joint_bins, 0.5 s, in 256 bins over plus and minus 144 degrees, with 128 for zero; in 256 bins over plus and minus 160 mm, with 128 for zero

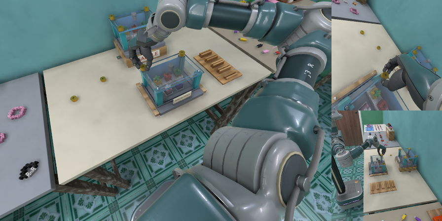R joints 130 80 -121 123 85 -61 27, 470 -257 119, 0 0 -100, 95 31 0, 19, tips 15 29 124, 23 62 125, 6 63 125, -10 42 56, -22 42 51. Torso joints 526. Base. Head -41 57. Camera 104 -50 455, 41 -36 -84, -65 -76 0

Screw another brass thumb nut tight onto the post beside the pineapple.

124 115 131 131 116 102 187 9 127 130 128 127 127 128 128 126 127 128 128 128 128 128 128 128 128 128 128 128 128
